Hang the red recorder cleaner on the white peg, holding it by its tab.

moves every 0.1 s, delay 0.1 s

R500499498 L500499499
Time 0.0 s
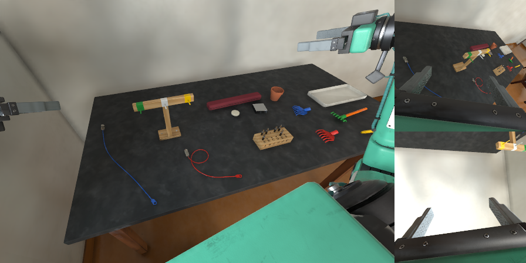C545 R578536376437532570426503432110e628606309 L405565338551546573585464463110e367611240

R499500499
R496505499500499498500
R491514500499497496500e502503494
R486524501499494494500e503505490
R482533500498492492500e504507486
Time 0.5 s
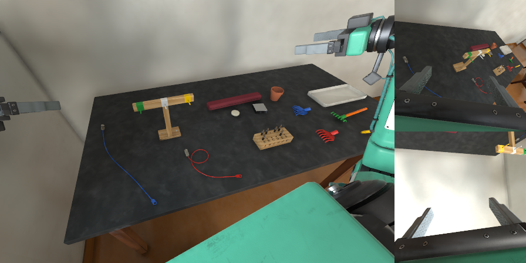C545 R576541377436536568429505430110e629607306 L405565338551546573585464463110e367611240

R478543498497490491500e504508482
R474552495497487490500e505509478
R472559491497485490500e506509474
R472565485496484490500e508508471
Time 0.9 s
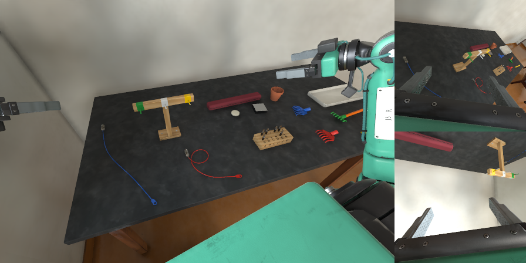C545 R566561376431547555442511419110e631611297 L405565338551546573585464463110e367611240

R473569478496483490500e509506468
R475570472495482492500e509505467
R477568466495482494500e509502466
R479566460495482495500e509499465
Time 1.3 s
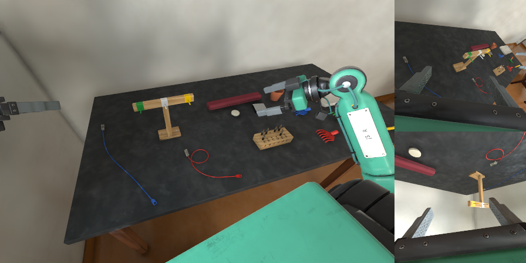C545 R554594366426560531469511406110e634614283 L405565338551546573585464463110e367611240

R482561456495483496500e510496466
R485554455495485498500e509495468
R488546456495487500500e508494470
R491538458496489501500e507492474
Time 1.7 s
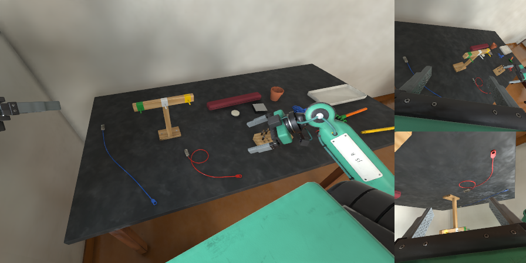C545 R547616350424564512489506401110e638612268 L405565338551546573585464463110e367611240

R493531462496491501500e506492478
R495523469497492501500e505493484
R496516477498494501500e504494489
R498509485e502496493
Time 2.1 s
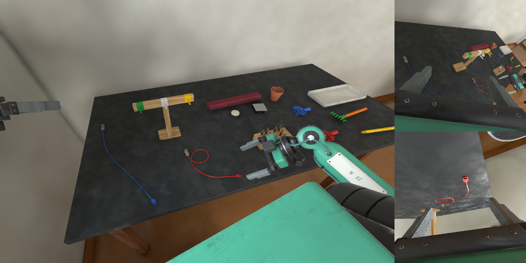C545 R545629335422563499502501400110e640610260 L405565338551546573585464463110e367611240

R499503492499499500500
R500500497
hold
hold
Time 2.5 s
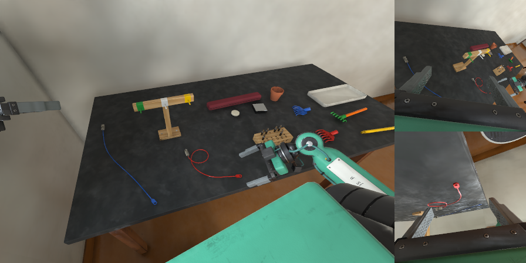C545 R544631333422563497503500400110e640609259 L405565338551546573585464463110e367611240

hold
hold
hold
R500499498
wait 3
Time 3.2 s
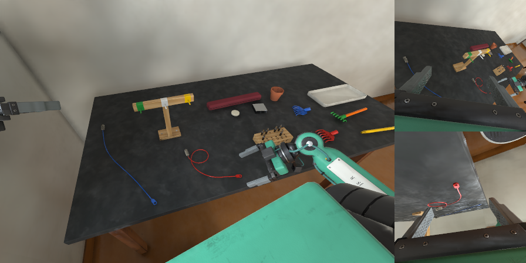C545 R544631333422563497503500400110e640609258 L405565338551546573585464463110e367611240

R495509500500500500460
R490519501500500500460
R489523501500500500460
R492521500501500500460
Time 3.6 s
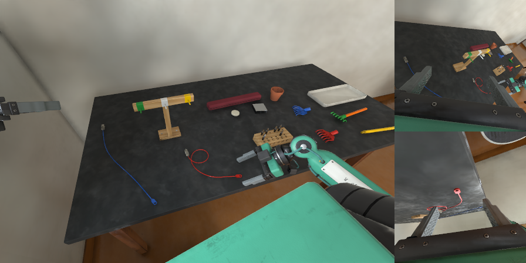C545 R541637333422563497503500400069e639611260 L405565338551546573585464463110e367611240

R496515499501500500460 L500499498
R498508499500500500478
hold
hold
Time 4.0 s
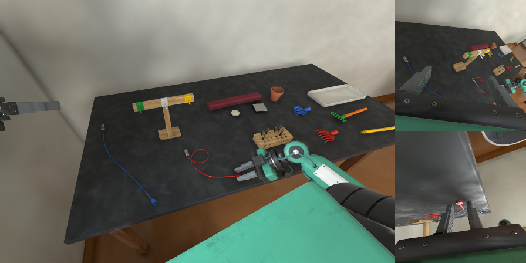C545 R540642333422563497503500400026e638613260 L405565338551546573585464463110e367611240

hold
R501499499500500500483
hold
R500500499
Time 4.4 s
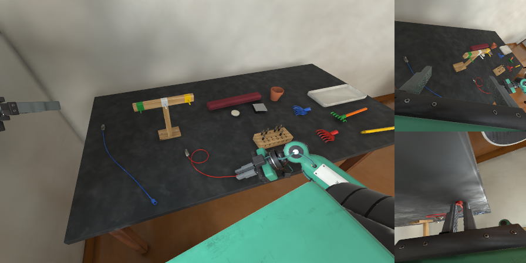C545 R540642333422563497503500400011e638613260 L405565338551546573585464463110e367611240

hold
R499495499502499500500
R498487500504498499500
R493478501510494497500
R485471504517489495500
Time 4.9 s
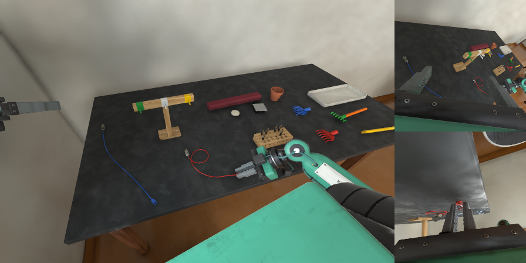C545 R538636334424565499510510401011e639611262 L405565338551546573585464463110e367611240

R475466508524486494500
R466465512527484493500
R462468514526484493500e500475570
R464474515522487494500e497473568
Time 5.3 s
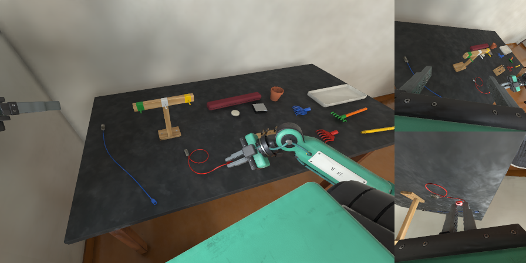C545 R525623339430571507531539413011e640605285 L405565338551546573585464463110e367611240

R468479514519489495500e487486556
R468480514518490496500e471515544 L500499498
R466481516518489496500e453540538
R463481517519489495500e441547537
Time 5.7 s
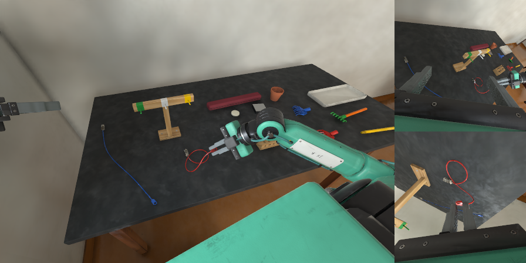C545 R511615345434573516547557433011e628609305 L405565338551546573585464463110e367611240

R458480520522487494500e440532542
R453478523525485494500e442513548 L500499499
R452479525528483493500e451496549
R456480525529483492500e459489543
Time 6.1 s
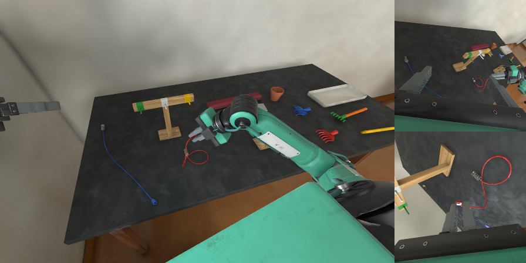C545 R490606356437572529567570474011e605616324 L405565338551546573585464463110e367611240

R466483522528484493500
R477487517525486494500
R487491512520488495500
R494494508515491496500
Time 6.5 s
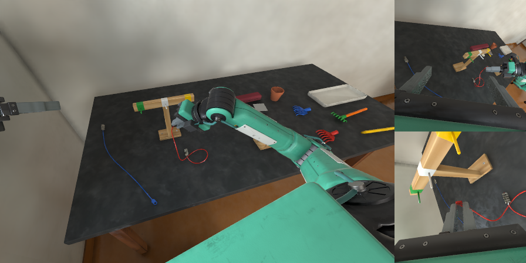C545 R481601364437566540575565511011e596611334 L405565338551546573585464463110e367611240

R498496504509495498500
R500498501504498499500
R500499499501499500500
hold
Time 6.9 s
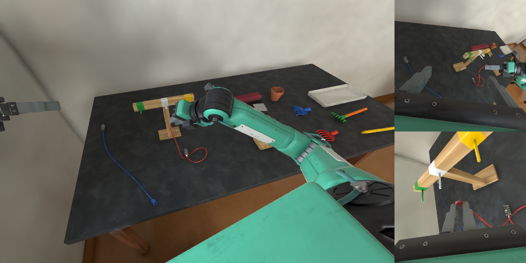C545 R481601364436565542575563517011e596610335 L405565338551546573585464463110e367611240

hold
hold
hold
hold
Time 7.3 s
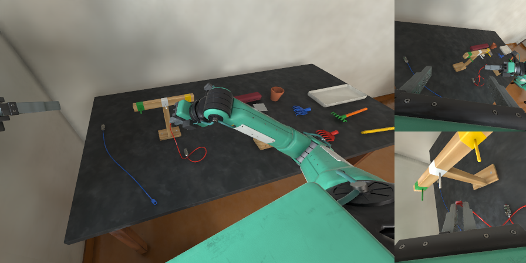C545 R481601364436565542575564517011e596610335 L405565338551546573585464463110e367611240

hold
hold
hold
hold
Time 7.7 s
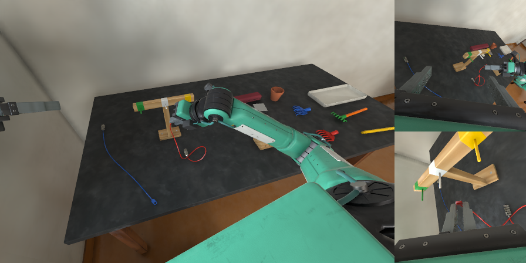C545 R481601364436565542575564517011e596610335 L405565338551546573585464463110e367611240

hold
hold
R495495501
R490491504
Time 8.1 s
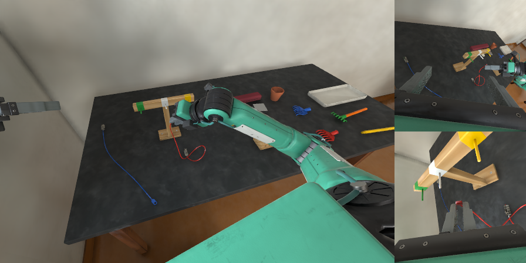C545 R480600365436565542575564517011e595610335 L405565338551546573585464463110e367611240

R485488507
R484488508
R488491508500501501500
R494495507
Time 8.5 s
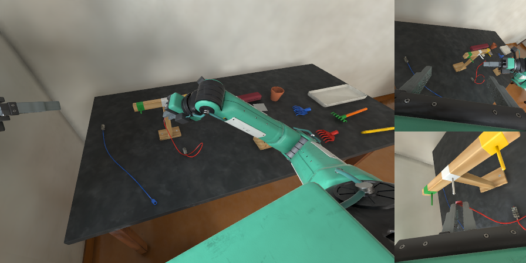C545 R474596368436564542575564517011e588609339 L405565338551546573585464463110e367611240

hold
hold
hold
hold
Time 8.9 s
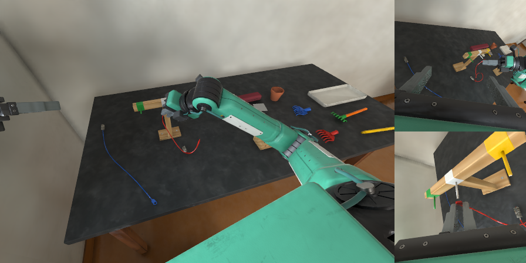C545 R473596369436564542575564516011e587609340 L405565338551546573585464463110e367611240

hold
hold
hold
hold
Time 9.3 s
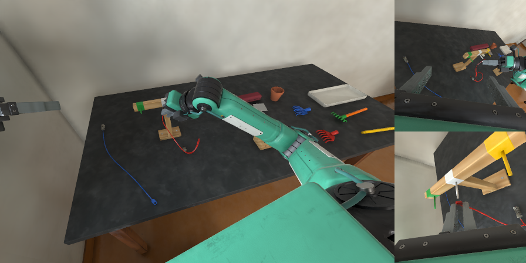C545 R473596369436564542575564516011e587609340 L405565338551546573585464463110e367611240

hold
R499499501
R498500504
R497500505
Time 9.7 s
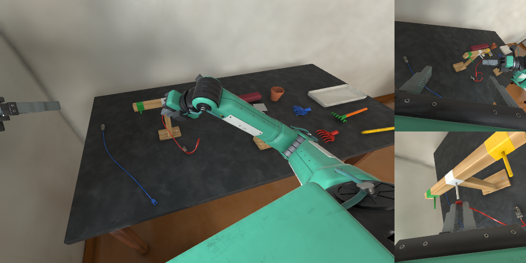C545 R473596370436564542575564516011e587609340 L405565338551546573585464463110e367611240

R498500505
R498499506
R498499507
R497500508
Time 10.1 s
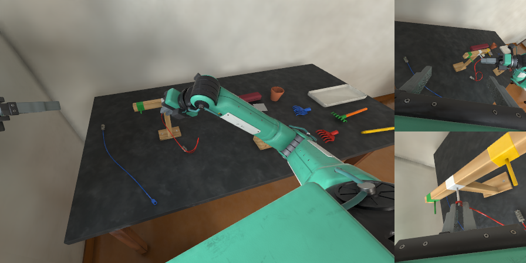C545 R472596373436564542575564516011e586609341 L405565338551546573585464463110e367611240

R497501510e495503500
R498500508
R499500505
R500499503501500500500
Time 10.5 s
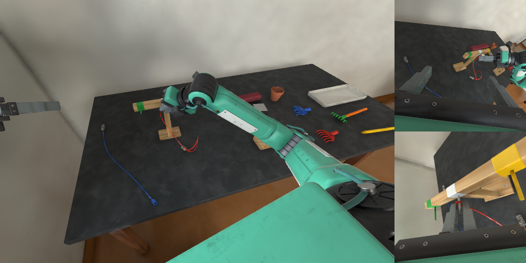C545 R471597377436564542575564516011e584609341 L405565338551546573585464463110e367611240

hold
hold
hold
hold
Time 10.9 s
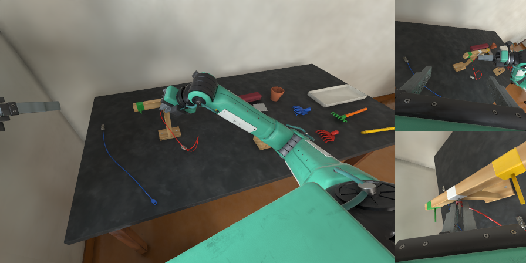C545 R471597377436564542575564517011e584609341 L405565338551546573585464463110e367611240

hold
R500499499500500500521
hold
hold
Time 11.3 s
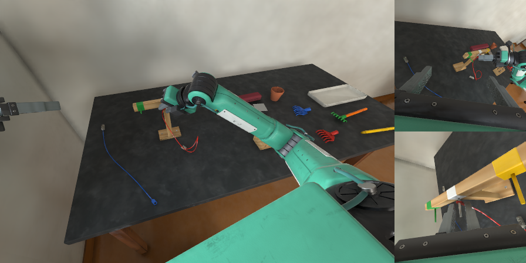C545 R470597377436564542575564517032e584609341 L405565338551546573585464463110e367611240

R501499499
R502498497
R505496493
R510492486
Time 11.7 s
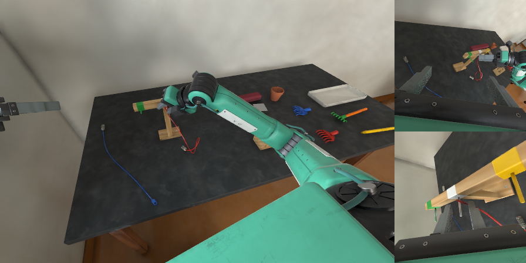C545 R472596375436564542575564517032e585609341 L405565338551546573585464463110e367611240

R517487477
R522482470500500500538
R526479464
R525479464e515493498
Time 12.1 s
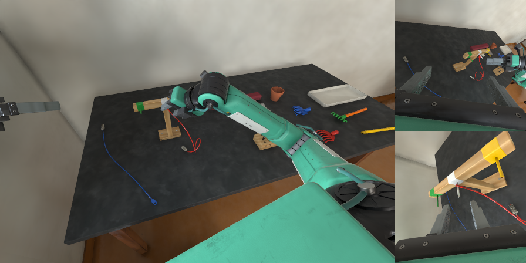C545 R481588362436564542575564517070e592606340 L405565338551546573585464463110e367611240

R522483469
R516488478
R508493488
hold
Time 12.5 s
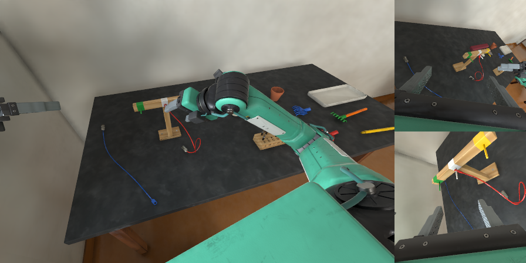C545 R486584355436564542575564517070e596604340 L405565338551546573585464463110e367611240

hold
L500499499
hold
hold
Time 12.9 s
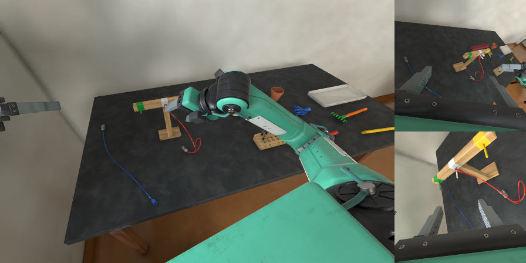C545 R486584355436564542575564517070e596604340 L405565338551546573585464463110e367611240

hold
hold
hold
hold
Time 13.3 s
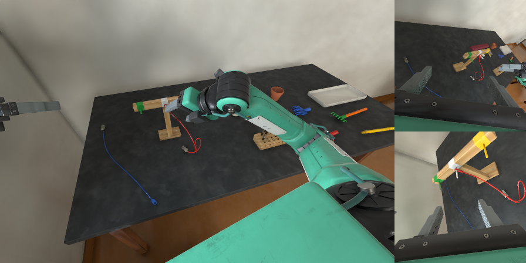C545 R486584355436564542575564517070e596604340 L405565338551546573585464463110e367611240

hold
hold
hold
hold
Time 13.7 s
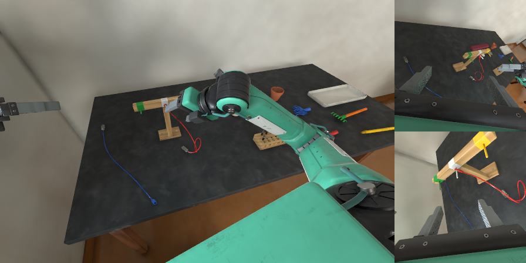C545 R486584355436564542575564517070e596604340 L405565338551546573585464463110e367611240

hold
hold
hold
hold
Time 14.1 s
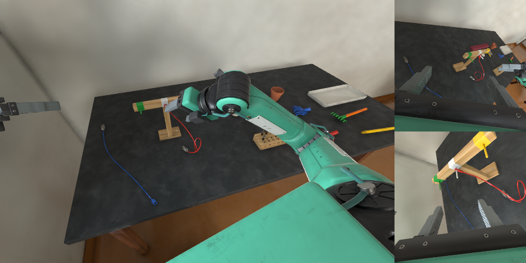C545 R486584355436564542575564517070e596604340 L405565338551546573585464463110e367611240

hold
hold
hold
hold
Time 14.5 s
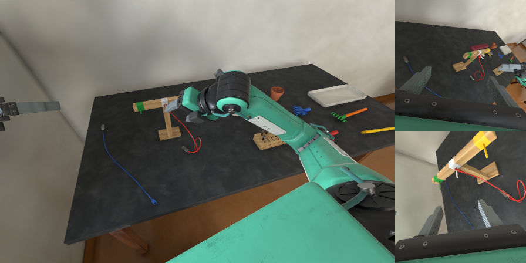C545 R486584355436564542575564517070e596604340 L405565338551546573585464463110e367611240

hold
hold
hold
hold
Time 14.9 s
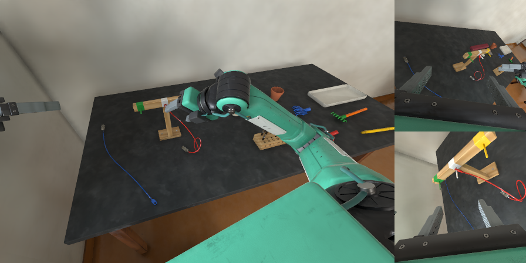C545 R486584355436564542575564517070e596604340 L405565338551546573585464463110e367611240

hold
hold
hold
hold
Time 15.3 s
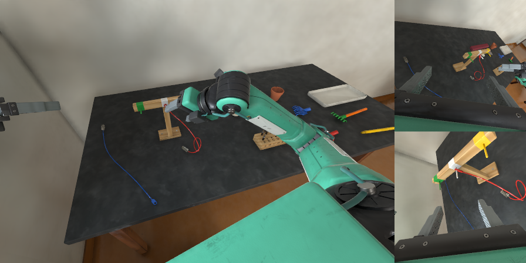C545 R486584355436564542575564517070e596604340 L405565338551546573585464463110e367611240

done
